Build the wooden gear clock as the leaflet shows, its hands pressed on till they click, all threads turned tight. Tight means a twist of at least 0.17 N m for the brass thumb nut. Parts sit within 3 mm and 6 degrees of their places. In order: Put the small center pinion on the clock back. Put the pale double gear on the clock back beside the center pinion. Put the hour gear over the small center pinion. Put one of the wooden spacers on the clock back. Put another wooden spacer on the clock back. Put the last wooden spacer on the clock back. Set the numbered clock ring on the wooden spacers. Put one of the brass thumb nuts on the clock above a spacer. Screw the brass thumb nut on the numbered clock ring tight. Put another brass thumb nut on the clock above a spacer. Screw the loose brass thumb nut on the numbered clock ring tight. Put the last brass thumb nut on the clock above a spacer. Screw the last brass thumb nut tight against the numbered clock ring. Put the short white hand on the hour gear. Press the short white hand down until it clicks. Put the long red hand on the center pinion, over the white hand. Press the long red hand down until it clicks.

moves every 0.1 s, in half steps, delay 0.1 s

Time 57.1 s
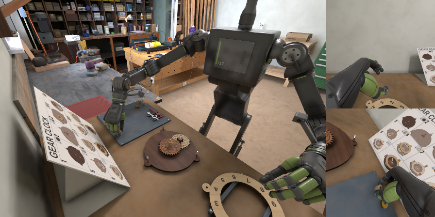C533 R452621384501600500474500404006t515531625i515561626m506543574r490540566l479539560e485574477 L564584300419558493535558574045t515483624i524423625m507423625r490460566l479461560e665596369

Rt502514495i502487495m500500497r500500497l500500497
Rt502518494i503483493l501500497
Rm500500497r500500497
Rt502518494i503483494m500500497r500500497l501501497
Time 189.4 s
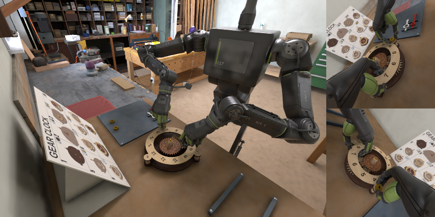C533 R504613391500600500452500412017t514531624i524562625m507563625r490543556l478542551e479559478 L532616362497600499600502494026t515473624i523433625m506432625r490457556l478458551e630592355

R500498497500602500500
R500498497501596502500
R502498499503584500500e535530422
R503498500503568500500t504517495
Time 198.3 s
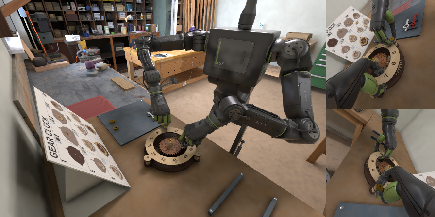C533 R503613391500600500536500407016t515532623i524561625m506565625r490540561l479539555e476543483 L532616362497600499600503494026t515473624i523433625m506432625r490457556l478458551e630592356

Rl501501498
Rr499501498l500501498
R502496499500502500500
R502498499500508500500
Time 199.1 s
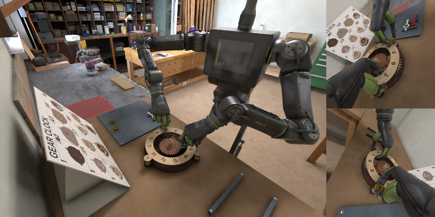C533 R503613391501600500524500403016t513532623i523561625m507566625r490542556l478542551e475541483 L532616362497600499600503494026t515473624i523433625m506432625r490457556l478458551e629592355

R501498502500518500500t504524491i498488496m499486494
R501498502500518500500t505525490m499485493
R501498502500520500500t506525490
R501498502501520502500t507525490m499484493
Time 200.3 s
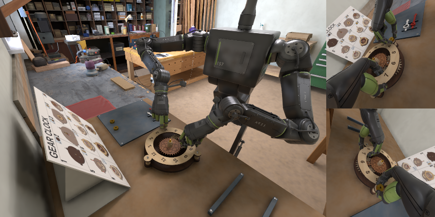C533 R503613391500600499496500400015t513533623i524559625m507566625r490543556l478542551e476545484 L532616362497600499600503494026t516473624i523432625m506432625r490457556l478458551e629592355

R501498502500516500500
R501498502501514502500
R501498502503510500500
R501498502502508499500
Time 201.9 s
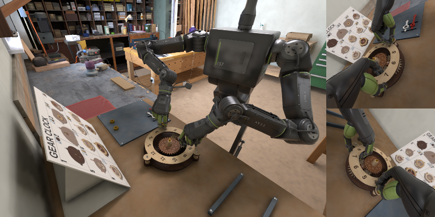C533 R504613390501600499470500405000t523550619i523557625m506562625r490543556l478542551e476548481 L532616363497600500600503494026t516472624i524431625m507431625r490457556l478458551e629592356

R498500507501508502500m499484493
R496500505503508500500i497486495
R496500505503508500500
R498500507501508502500t496511495i497485494
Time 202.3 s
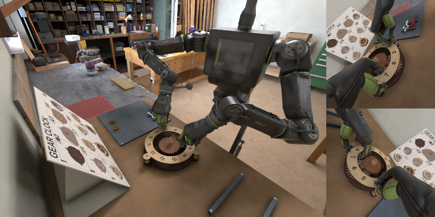C533 R504613390501600499465500406000t523550619i524557626m505559625r490543556l478542551e476549480 L532616363497600500600503494026t516472624i524431625m507431625r490457556l478458551e629592356

R499502508501508502500m500487494
R499502508501512502500e501498494 Lt499487497
R499502508503516500500t495512495i495485494m500487494
R498502507503518500500t495512494 L505498494
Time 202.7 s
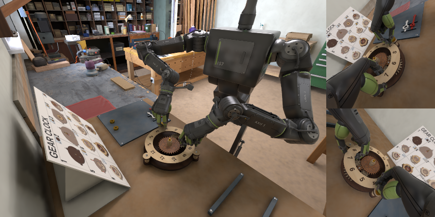C533 R504613390501600499457499410000t523550619i525557626m505557625r490543556l478542551e477549479 L532616363497600500600503494026t515472624i524431625m507431625r490457556l478458551e629592356

R498502507503520500500i496484494
R498502507503520500500t495513494m500487494
R504502505500516500500i497483493
R505502504500510500500m500496498
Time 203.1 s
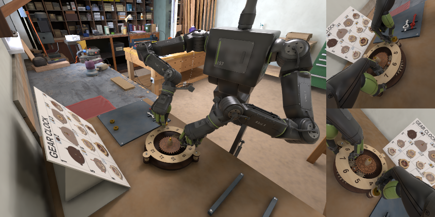C533 R503613391500600499445499416000t520552619i525557626m506547621r490543556l478542551e477551477 L532616362497600500600502494026t513473625i524433625m507431625r490457556l478458551e630592356

Lt502485496i499507499
hold
hold
hold
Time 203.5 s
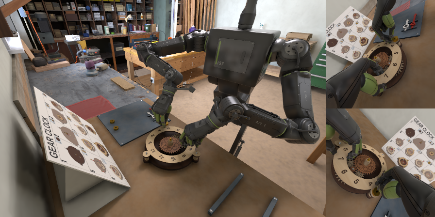C533 R503613391501600499444500417000t520552619i525557626m506546620r490543556l478542551e477551477 L533616362497600499600502494026t513473625i524433626m507431625r490457556l478458551e630592355

Lt504485496i499507498
hold
Rt497502498i497490496m500505502r500499502l501499501
Rt496485503i498502498m501516504r500499504l501499503
Rt495474505i499512499m501523505r500498508l501498507
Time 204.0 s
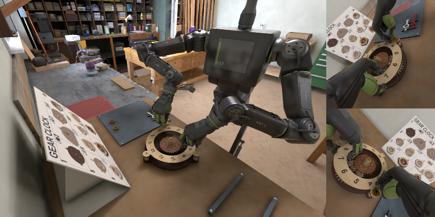C533 R503613391501600499444500417000t520550619i525558626m506552622r490542558l479541552e477551476 L533616362497600499600502494026t513473625i524433625m507431625r490457556l478458551e630592355

Rt495473506i499512500r500499505
Rt495474506 Lt505484496
R502502506t494475504r500500502l500500502
Rt493473504
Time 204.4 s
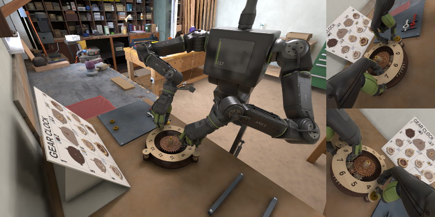C533 R503612390501600499444499417017t519537621i524570626m507569625r490540563l479540558e477551476 L532616362497600500600503494026t514473625i524434625m507431625r490457556l478458551e630592355

Rt493473503r500500502l500499501
Rt492473503r500500502
Rt491474502
Rt491474501 Lt506484495
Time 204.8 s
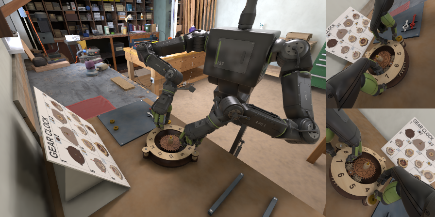C533 R503612390501600499444499417025t519529623i524570626m507569625r490540566l479539559e477551476 L532616362497600500600503494026t514473625i524434625m507430625r490457556l478458551e630592355

Rt490474501
Rt490476500
Rt489477500
hold
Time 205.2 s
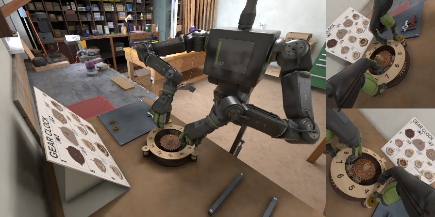C533 R503612389501600499443499418030t518524624i524570626m507569625r490540566l479539559e477551476 L532616363497600500600503493027t514473624i524433625m508430625r490457556l478458551e630592356

Rt488478500
hold
Rt487478500 Lt507484496m497512495
R502508513503496500500t487479500
R502508513503480500500t487479500
R500508513503460500500t487479500
R498508514501438502500t486479500
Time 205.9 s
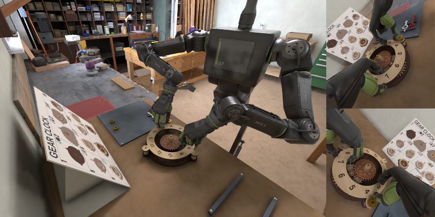C533 R504612389501600499451500413030t517525624i524570626m507569625r490540566l479539559e477550478 L532616363497600500600503493027t515473624i524433625m506429625r490457556l478458551e630592356

R497510517501424502500e493466538
R500502507498420501500t498495500
R500496500497422500500t508513500e496450501
R499496498497434500500t510517500
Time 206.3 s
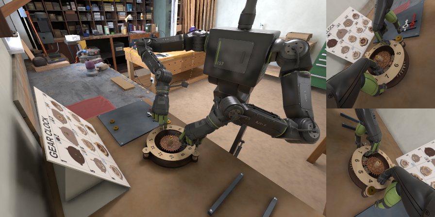C533 R503614392501600501503501400047t505508625i524570626m507569625r490540566l479539559e475541483 L533616362498600499600502494027t515474624i524434625m505430625r490457556l478458551e630592355

R499496498498448501500t508513499
R503498500500468500500
R503496500
hold
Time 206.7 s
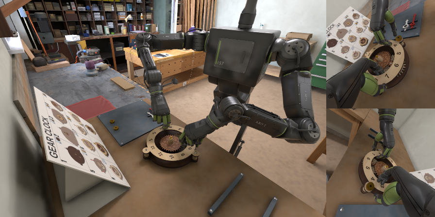C533 R503613391501600500534500406031t515523624i524570626m507569625r490540566l479539559e475539482 L533616362498600500600502494027t515474624i524434625m505430625r490457556l478458551e630591355

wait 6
Rt500499500i500501499m500502500
Ri500501499
Rt500501500i500499500m500500501
R504484502t500504499i500497500m500497499r500500499
R506470505t500501500i500499500m500499500r499500500
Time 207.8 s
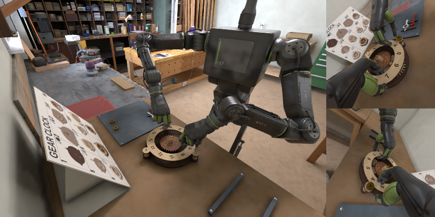C533 R503613391501600500534500406032t515523624i524570625m507570626r490540566l479539559e475538482 L532616362498600499600502494027t515474624i524434625m505430625r490457556l478458551e630591355

R514472512i500501500
R524486519
R528496521
R525498521r501500500
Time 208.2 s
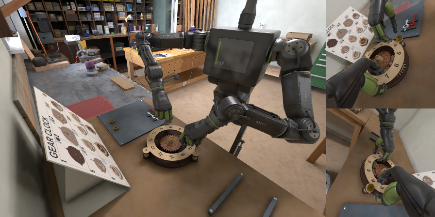C533 R506609394501600500534500406031t515524624i524570625m507570625r489540566l478539559e475537485 L533616362498600499600502494027t515474624i524434625m505430625r490457556l478458551e630591355

R516498515
hold
hold
hold
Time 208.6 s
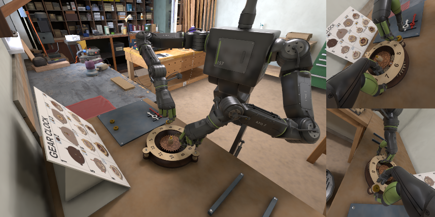C533 R509609397501600500534500406031t515524624i524570625m507570625r490540566l479539559e475537486 L532616362498600499600502494027t515474624i524434625m505430625r490457556l478458551e630591355

R504498499
hold
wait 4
R503504500
R503510500
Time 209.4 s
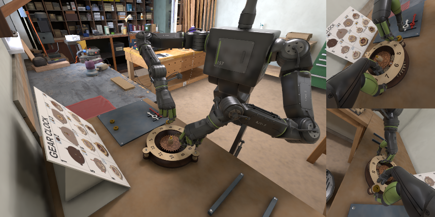C533 R509609396501600500534500406031t515524624i524570625m507570625r490540566l479539559e475537486 L532616362498600499600502494027t515474624i524434625m505430625r490457556l478458551e630591355

R501512502
R500510500e499498496
R502512499
R502510499
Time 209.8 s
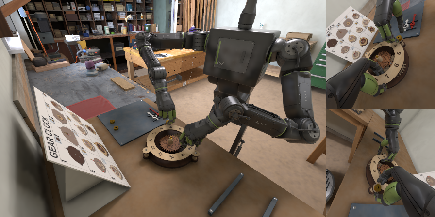C533 R509612396501600500534500406031t515524624i524570625m507570625r490540566l479539559e475538485 L532616362498600499600502494027t515474624i524434625m505430625r490457556l478458551e630592355

R503506500
hold
hold
Rt500504500i500496500m500495500 Lm500512497
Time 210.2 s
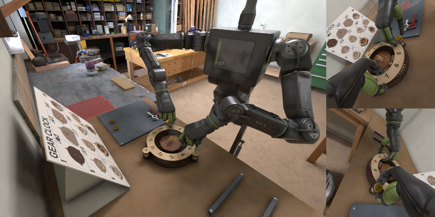C533 R509613396501600500534500406031t515524624i524570625m507570625r490540566l479539559e475538485 L532616362498600499600502494027t515474624i524434625m505430625r490457556l478458551e630592355

hold
Ri500496500m500495500
Rt500503500i500496500m500495500
R501498502t500503500i500496500m500500499
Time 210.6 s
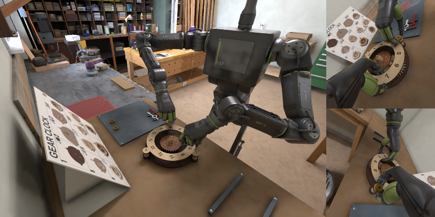C533 R509613396501600500534500406022t515528624i524565625m507565626r490540566l479539559e475538485 L532616362497600499600503494027t515474624i524434625m506430625r490457556l478458551e630592355

Rt500503500i500496500m500501499
Rt500499500i499500500m500498499
Rt501508498i499496499m499492498r500500499l500501499
Rt501517495i499492497m499489497r500500497l501500497
Rt501518494i499490497m499489496l501501497
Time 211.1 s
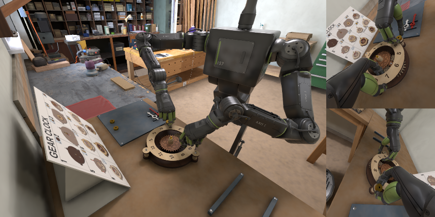C533 R509613396501600500534500406018t515530624i523564625m506564625r490540565l479539559e475538485 L532616362497600499600503494027t515474624i524434625m506430625r490457556l478458551e630592355

Rt501518494r500500497
R503498500500504500500m500489496r500500497l500500498
R503498500498508501500t501518494i498490497l500500498
Rr499500497l500500498
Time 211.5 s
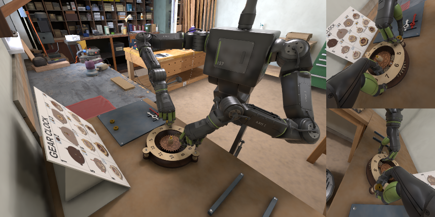C533 R509613396501600500532500405016t515531624i524563625m506563625r491540561l479540555e475539485 L532616362497600499600503494027t515474624i524434625m506430625r490457556l478458551e630592355

R501498502500502500500t502520493m500489495l500501498
Rr500501497l500501498
Rm499488495l500501498
R503498500500502500500t502522492i498489496m499487495r500501498l500501498
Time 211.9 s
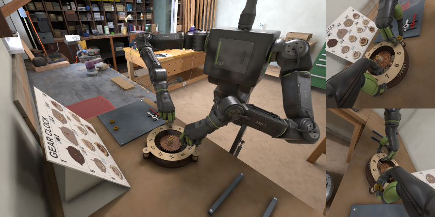C533 R509613396501600500531499405016t515531624i524563625m506563625r490541558l478541553e475539485 L532616362497600499600503494027t515474624i524434625m506430625r490457556l478458551e630592355

R503498500500508500500
R501498502501514502500r499501499
R501498502501518502500
R501498502500520500500
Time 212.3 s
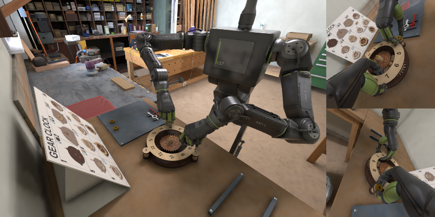C533 R509613396500600500524500403016t514532624i523562625m506563625r490542557l478542551e475540486 L532616362497600499600503494027t515474624i524434625m506430625r490457556l478458551e630592355

R503498500500520500500t504522492m500487494r500501499
R503498500500518500500
R503498500500518500500
R501498502500518500500t507522492
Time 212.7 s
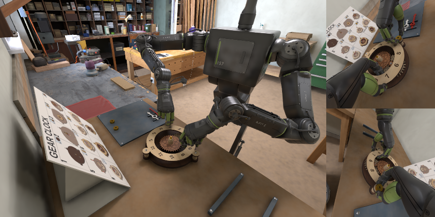C533 R509613396501600500510500401016t512532623i523562625m506564626r490542556l478542551e475542486 L532616362497600499600503494027t515474624i524434625m506430625r490457556l478458551e630592355

R501498502500520500500
R501498502501520502500
R503498500501518502500t510522492m499485493r500501500
R503498500500518500500
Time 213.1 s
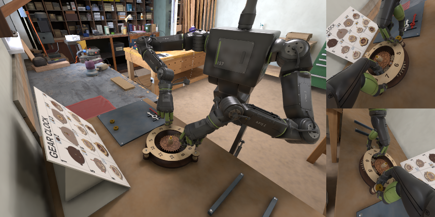C533 R509613396500600500498500400016t510532623i523561625m507565626r490543556l478542551e476544486 L532616362497600499600503494027t516474624i524434625m506430625r490457556l478458551e630592355

R502498503500514500500
R502498503500510500500
R501498502500508500500e501498492
R501498502500508500500t511522491
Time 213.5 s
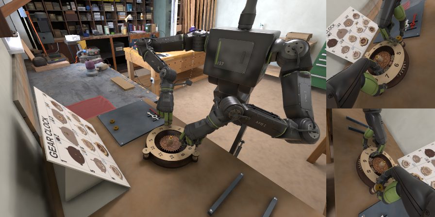C533 R509613396501600500488500401016t511532623i523561625m507564625r490543556l478542551e476545486 L532616362497600499600503494027t516474624i524434625m506430625r490457556l478458551e630592355

R501498502501508502500
R501498502501506502500
R503498500500506500500
R503498500500508500500
